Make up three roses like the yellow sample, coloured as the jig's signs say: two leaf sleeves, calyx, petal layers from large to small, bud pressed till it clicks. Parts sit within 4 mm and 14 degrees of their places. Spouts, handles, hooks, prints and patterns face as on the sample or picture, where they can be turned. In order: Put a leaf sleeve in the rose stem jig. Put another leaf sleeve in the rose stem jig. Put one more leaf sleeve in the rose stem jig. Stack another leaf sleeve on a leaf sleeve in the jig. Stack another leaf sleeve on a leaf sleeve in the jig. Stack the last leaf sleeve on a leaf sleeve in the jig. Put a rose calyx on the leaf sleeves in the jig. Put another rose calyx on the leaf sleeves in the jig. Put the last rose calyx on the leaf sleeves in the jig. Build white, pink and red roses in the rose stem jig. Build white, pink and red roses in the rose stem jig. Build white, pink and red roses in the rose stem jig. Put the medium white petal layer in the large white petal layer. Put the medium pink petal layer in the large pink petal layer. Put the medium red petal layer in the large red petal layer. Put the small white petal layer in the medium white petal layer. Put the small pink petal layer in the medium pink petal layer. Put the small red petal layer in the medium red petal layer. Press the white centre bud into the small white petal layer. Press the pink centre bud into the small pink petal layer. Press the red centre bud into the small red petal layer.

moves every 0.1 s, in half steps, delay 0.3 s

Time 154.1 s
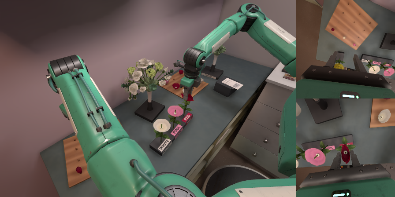C540 R549626403500600500563500577031e621547458 L451600335500600501560500580053e508558262

R502502502
R502508500
R504514499
R504514499
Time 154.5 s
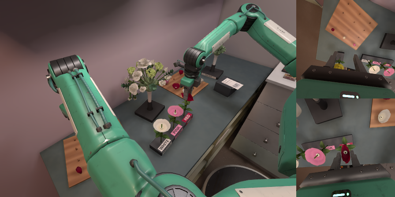C540 R549626404500600500563500577031e621547458 L451600335500600501560500580053e508558262

R502510502
R502506502
R502502500500498500540
R502498500500500500540
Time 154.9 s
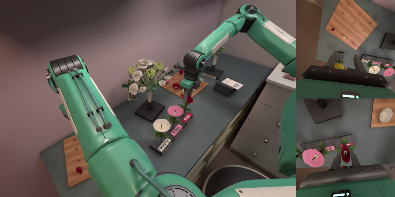C540 R549629404500600500563500577031e620548458 L451600335500600500560500580053e508558262

R502498500500500500540
R502498502500500500525
hold
hold
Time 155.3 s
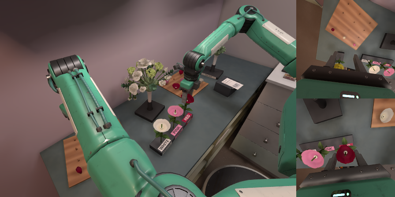C540 R549630404500600500563500578075e620549458 L451600335500600501560500580053e508558262

R504484499e501490496
R504458501e507478493
R507442521
R517442556500502500500
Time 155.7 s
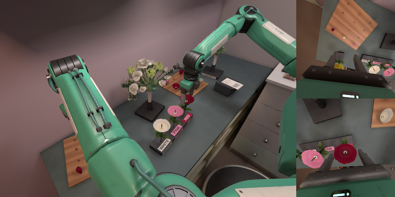C540 R549629404500600500563500578082e620548458 L451600335500600500560500580053e509558262

R526462587500504500497
R528490603500506500500e563512539
R529516607500506500497e559522537
R526534603502506500500e552532536
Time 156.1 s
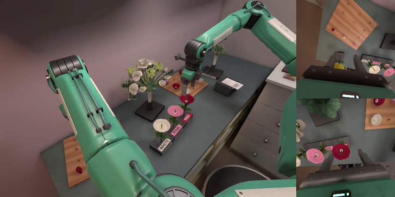C540 R552618414500600500564500577079e630545462 L451600335500600501560500580053e509558262

R526546599502504500497e546538533
R525556595500504500500e541538528
R524566587500506500497
R522574577502506500500
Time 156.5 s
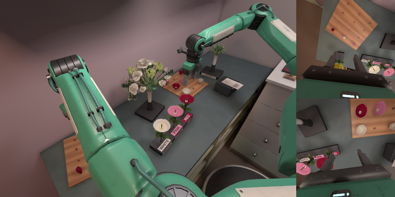C540 R557624437500600500567500574073e642551470 L451600335500600501560500580053e509558262

R518580564502506502497
R514582548
R509572531500502500497e495532507
R504552514500502500500
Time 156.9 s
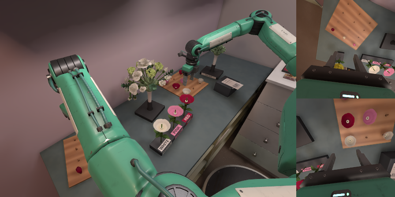C540 R561640453500600500570500571067e648560475 L451600335500600500560500580053e509558262

R502528502
R502510500
R502500500
hold
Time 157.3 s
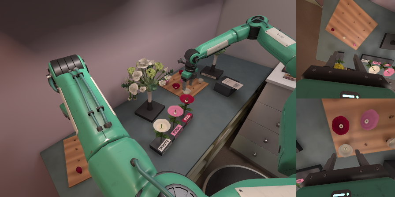C540 R562653458500600500571500570064e648565476 L451600335500600500560500580053e509558262

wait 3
R500498498
hold
R502498498
hold
hold
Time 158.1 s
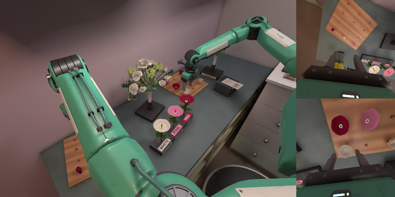C540 R562653458500600500571500570064e648565476 L451600335500600500560500580053e509558262

R502514500
R502528500
R502532500
R502524500
R502514498
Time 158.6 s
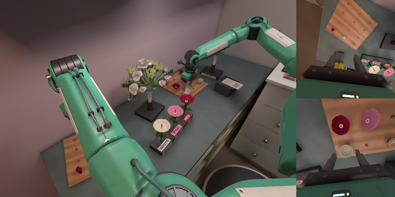C540 R562655458500600500571500570064e647567477 L451600335500600500560500580053e509558262

R502506498
hold
hold
R502498500500502502486
